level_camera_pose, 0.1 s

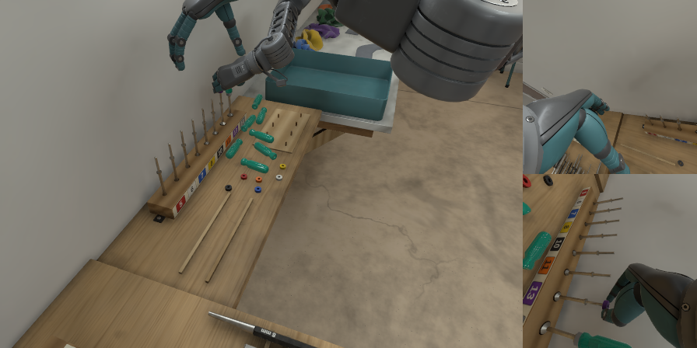R -123 499 986, -47 65 60, -79 -1 -61, 6, tips 15 32 124, 15 62 125, 7 44 68, -10 41 60. L -93 246 621, 0 100 0, 92 0 39, 96, tips 15 12 123, 21 -106 124, 4 -106 125, -13 -107 122. Base. Camera 667, 0 65 76, 100 0 0
R469625497453565560421499439006t500500500i500500500m500500500r500500500 L477561405500600500592500539096t500500500i500500500m500500500r500500500 B500500500

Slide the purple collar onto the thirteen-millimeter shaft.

R469627497453564560421500439000t501504499i501495499
